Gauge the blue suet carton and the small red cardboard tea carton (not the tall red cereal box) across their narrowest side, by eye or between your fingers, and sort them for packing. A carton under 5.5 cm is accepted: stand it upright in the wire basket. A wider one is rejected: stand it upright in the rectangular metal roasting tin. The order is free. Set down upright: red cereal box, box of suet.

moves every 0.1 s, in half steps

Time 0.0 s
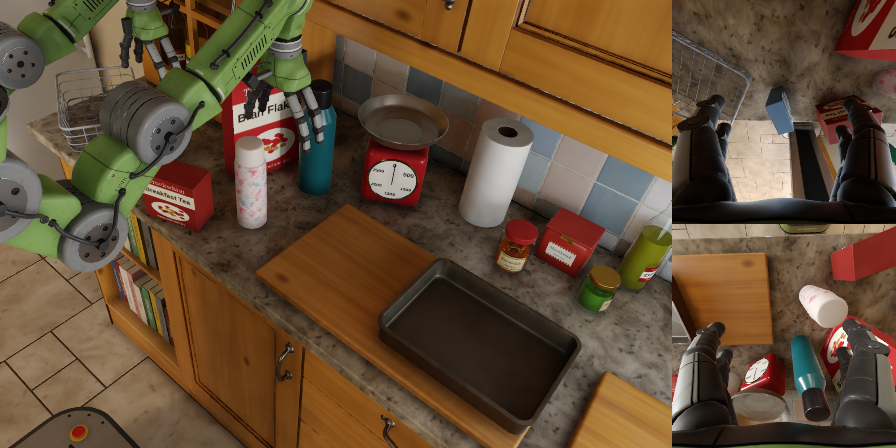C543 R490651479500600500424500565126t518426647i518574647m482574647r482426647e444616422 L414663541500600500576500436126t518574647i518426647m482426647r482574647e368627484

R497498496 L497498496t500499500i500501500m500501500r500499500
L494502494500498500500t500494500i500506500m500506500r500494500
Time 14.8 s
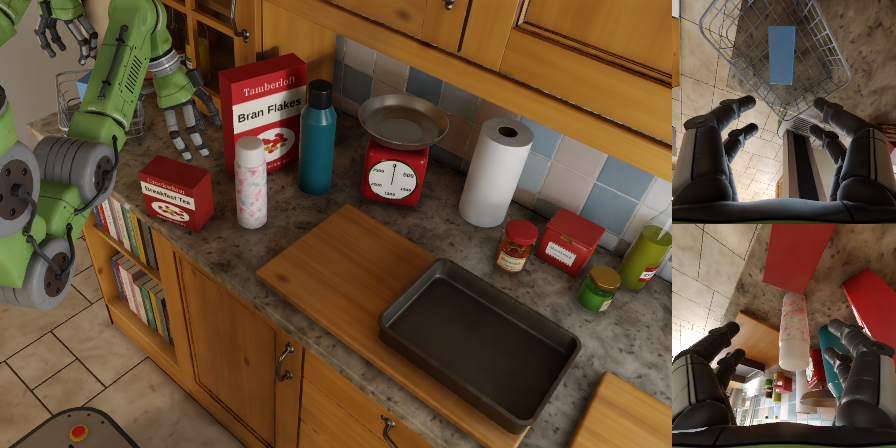C543 R448668488539592491508507599099t518443646i518557647m482557647r482443647e414640422 L362667564500600500595500468063t518540646i518461646m482461646r482539646e344628492

R450522509504534484500
R452522508506534485500
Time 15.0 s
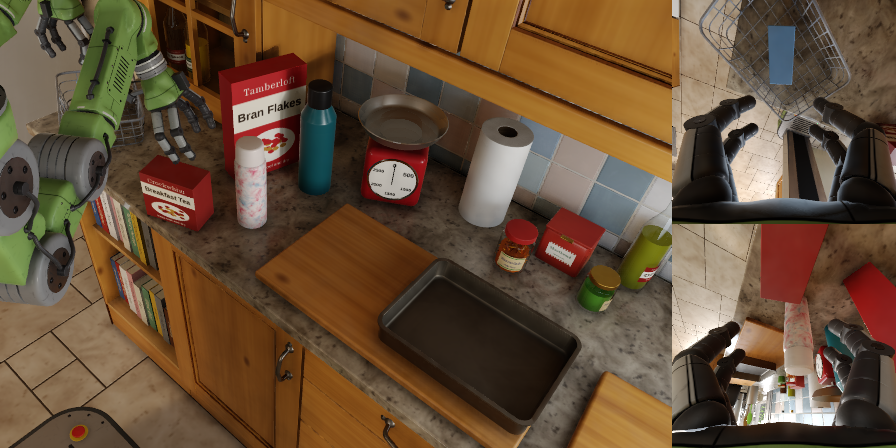C543 R443671489543589487521504598099t518443646i518557647m482557647r482443647e411639424 L362667564500600500595500468063t518540646i518461646m482461646r482539646e344628492

R455522507505532487500
R459524507504528489500
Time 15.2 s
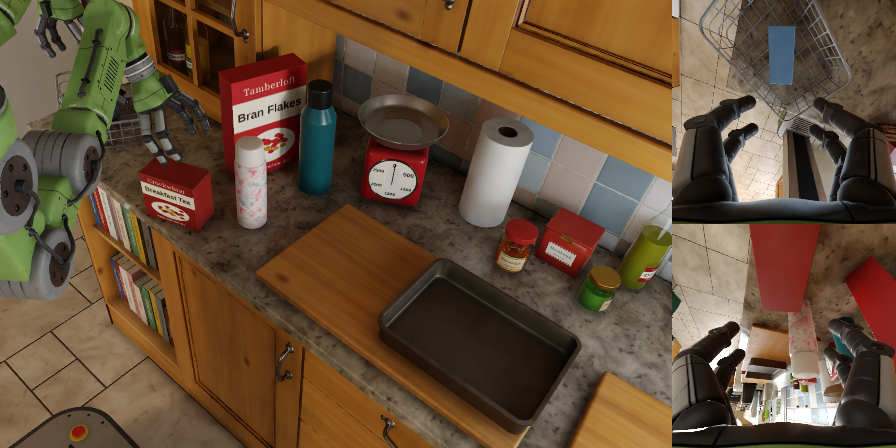C543 R438673490546587483532501595099t518443646i518557647m482557647r482443647e409639425 L362667564500600500595500468063t518540646i518461646m482461646r482539646e344628492

R465524506502518492500
R470524504
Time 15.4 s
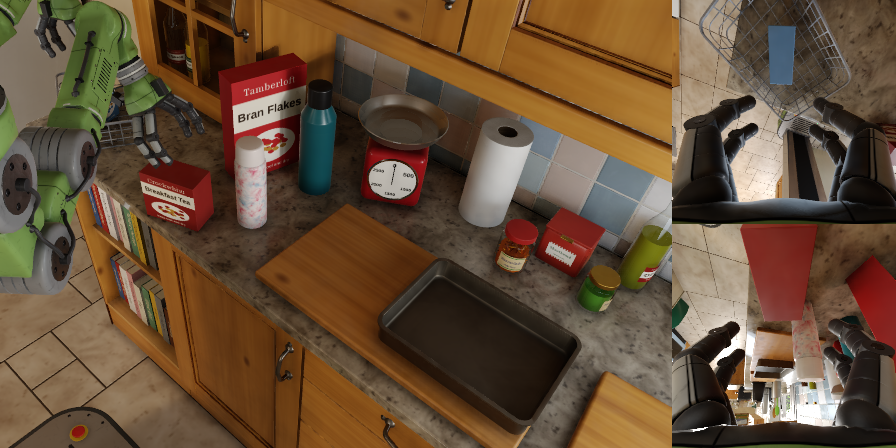C543 R435676491547586481538500593099t518443646i518557647m482557647r482443647e407639427 L362667564500600500595500468063t518540646i518461646m482461646r482539646e344628491

R477524501
R484522500
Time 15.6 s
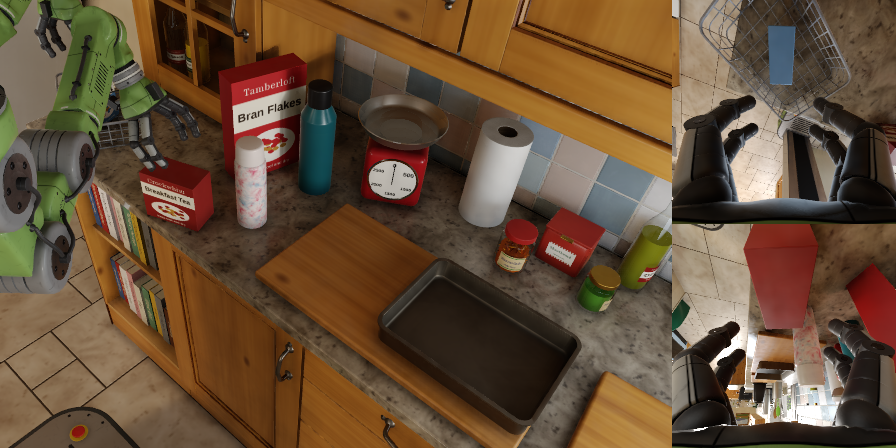C543 R433679492547586481537500593099t518443646i518557647m482557647r482443647e406640428 L362667564500600500595500468063t518540646i518461646m482461646r482539646e344628491

R490518497
R495514497
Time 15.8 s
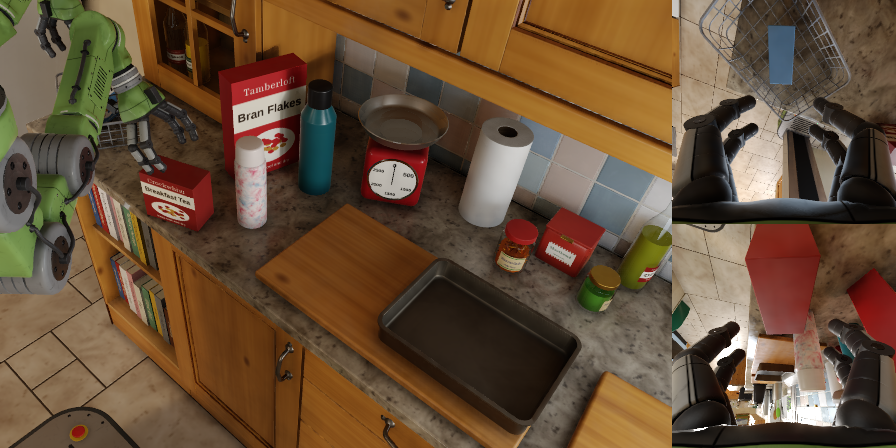C543 R432680492547586481537500593099t518443646i518557647m482557647r482443647e405642428 L362667563500600500595500468063t518540646i518461646m482461646r482539646e344628491

R497512496
R499510497
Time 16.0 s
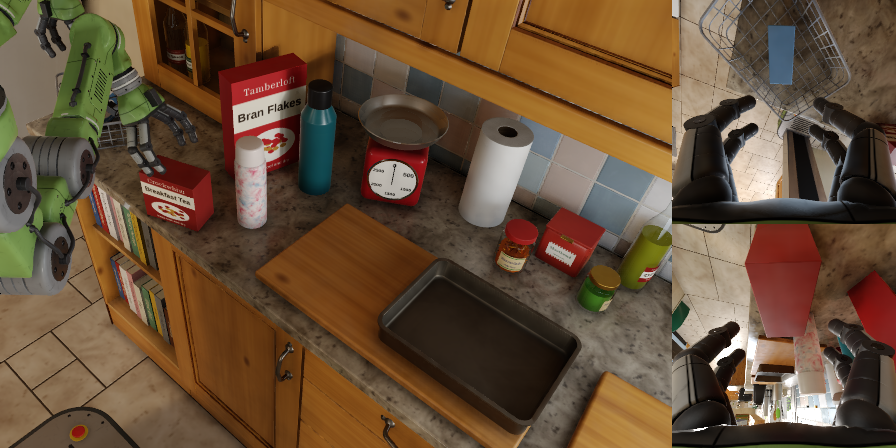C543 R432682492547586481537500593099t518443646i518557647m482557647r482443647e405643428 L362667564500600500595500468063t518540646i518461646m482461646r482539646e344628491

R500506496
R502504496
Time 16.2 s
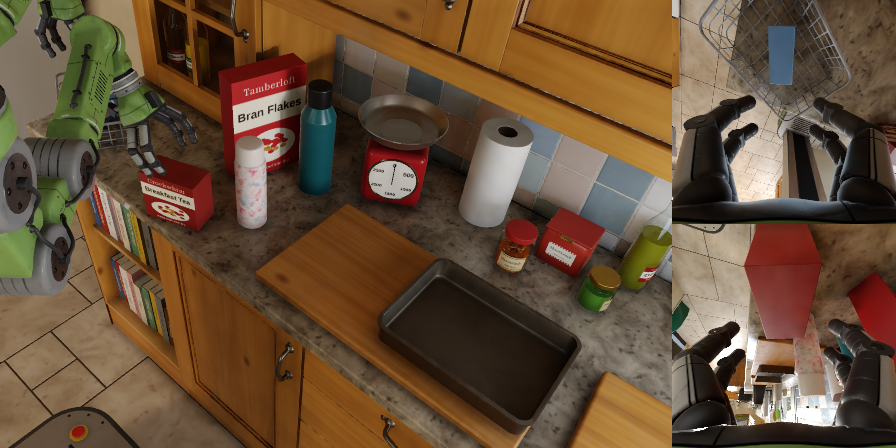C543 R432683492547586481537500593099t518443646i518557647m482557647r482443647e405644428 L362667564500600500595500468063t518540646i518461646m482461646r482539646e344628492

hold
hold
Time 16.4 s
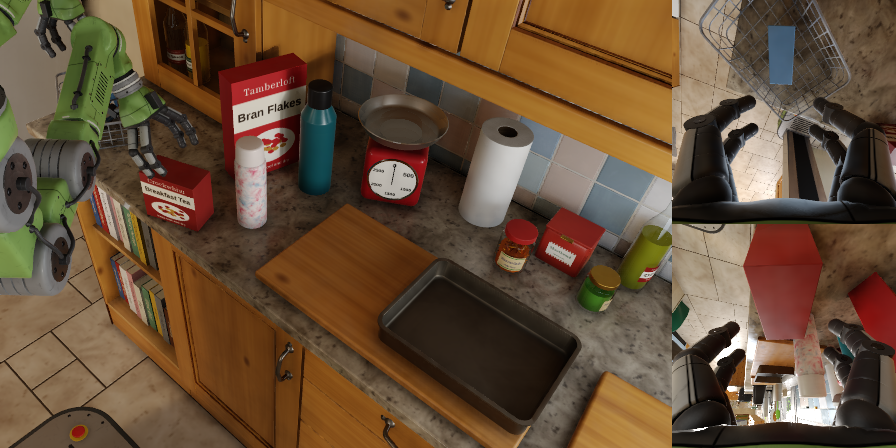C543 R432683492547586481537500593099t518443646i518557647m482557647r482443647e405644428 L362667564500600500595500468063t518540646i518461646m482461646r482539646e344628492

hold
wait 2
R499498493
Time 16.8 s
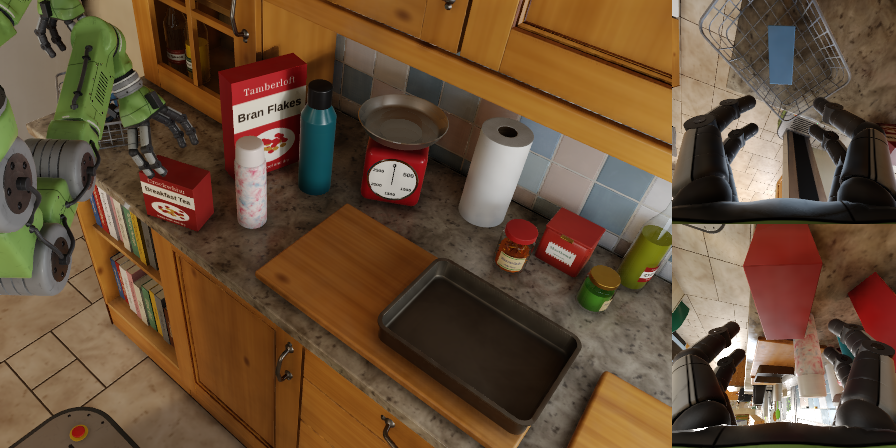C543 R432683492547586481537500593099t518443646i518557647m482557647r482443647e405644428 L362667564500600500595500468063t518540646i518461646m482461646r482539646e344628492

hold
hold
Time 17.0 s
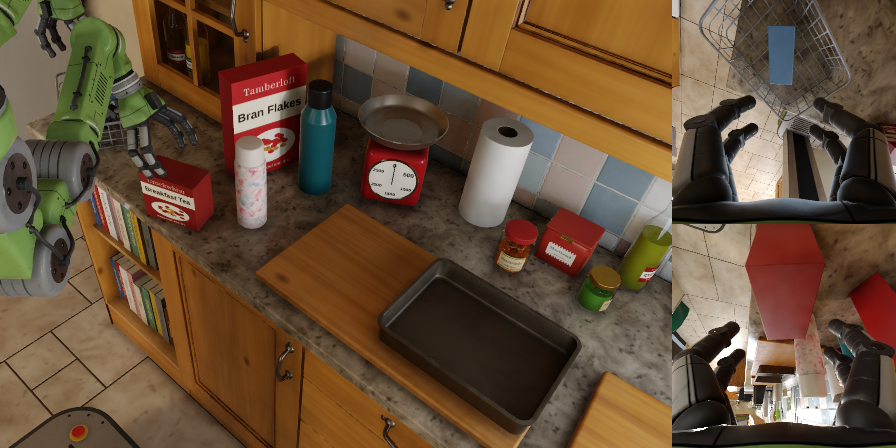C543 R432683491547586481537500593099t518443646i518557647m482557647r482443647e405644427 L362667564500600500595500468063t518540646i518461646m482461646r482539646e344628492

hold
R501514498t500504500i500497500m500497500r500503500
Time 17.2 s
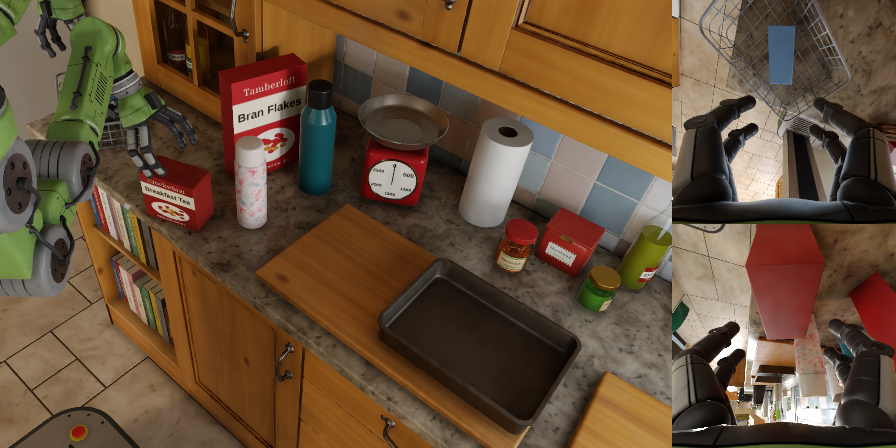C543 R432683491547586481537500593098t518443646i518557647m482557647r482443647e405644427 L362667563500600500595500468063t518540646i518461646m482461646r482539646e344628492

R501532498t500506500i500495500m500495500r500505500e501518503
R501550498i500495500m500495500r500505500e502522501
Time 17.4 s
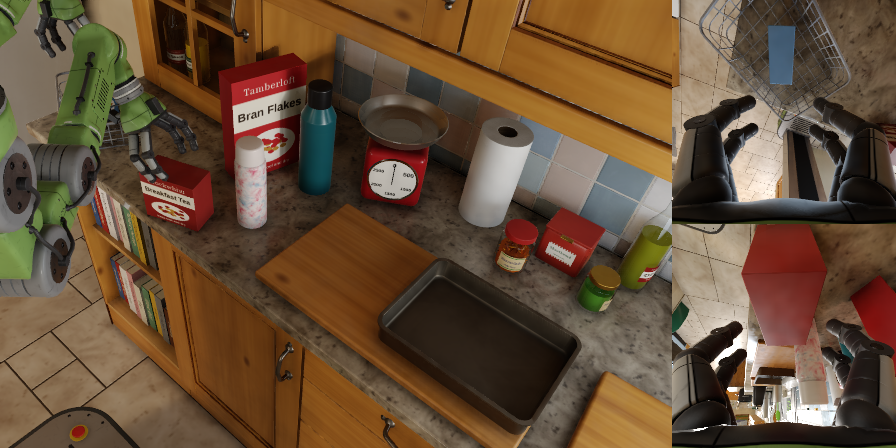C543 R432687492547586481537500593091t518447646i518554647m482554647r482446647e405646427 L362667564500600500595500468063t518540646i518461646m482461646r482539646e344628492

R501558498i500495500m500495500r500505500
R501556498i500495500m500495500r500505500
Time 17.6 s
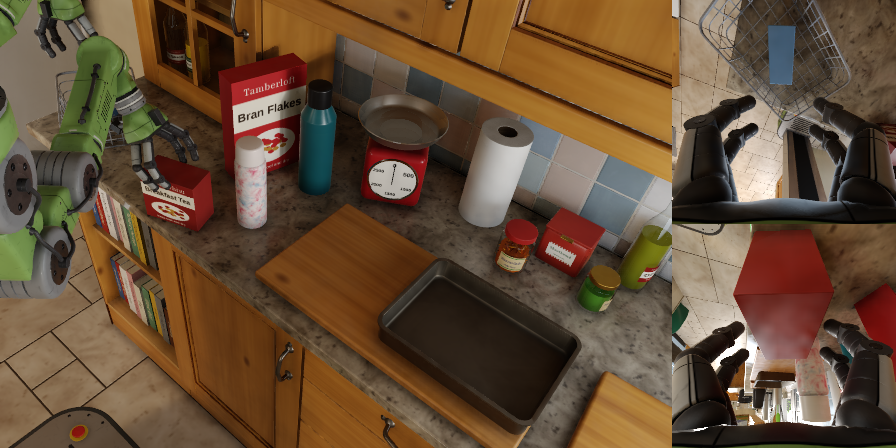C543 R432694492547586481537500593087t518449646i518552647m482552647r482448647e405649427 L362667564500600500595500468063t518540646i518461646m482461646r482539646e344628492

R501544498t500501500i500495500m500495500r500505500
R500530496t500502500i500495500m500495500r500505500
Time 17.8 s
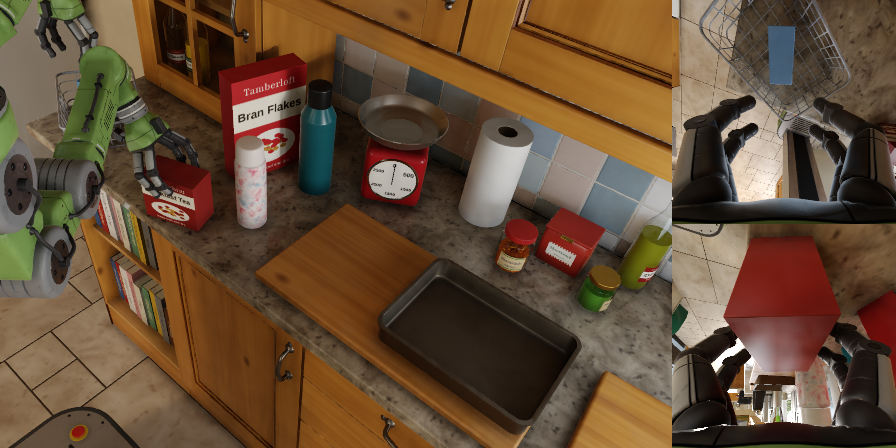C543 R432698492547586481537500593084t518449646i518549647m482549647r482451647e405653427 L362667564500600500595500468063t518540646i518461646m482461646r482539646e344628492

R500518496t500503500i500495500m500495500r500505500
Rt500504500i500495500m500495500r500505500
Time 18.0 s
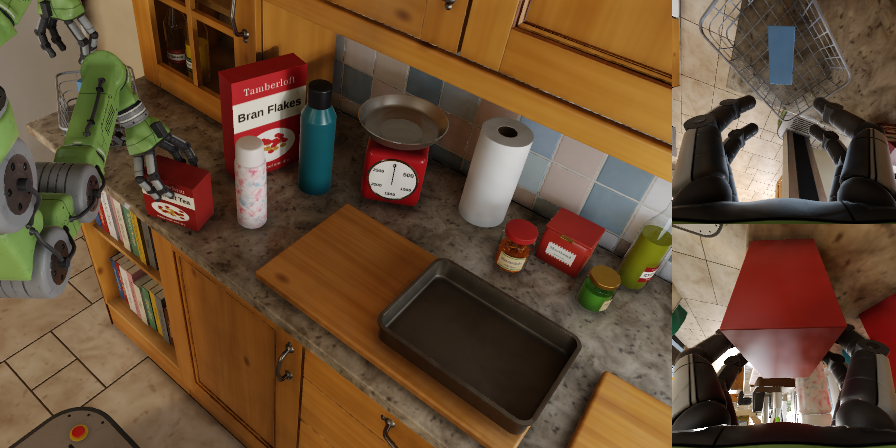C543 R432700492547586481537500593079t518451646i518546647m482546647r482454647e405655427 L362667564500600500595500468063t518540646i518461646m482461646r482539646e344628492

Rt500504500i500495500m500495500r500505500
Rt500504500i500495500m500495500r500505500
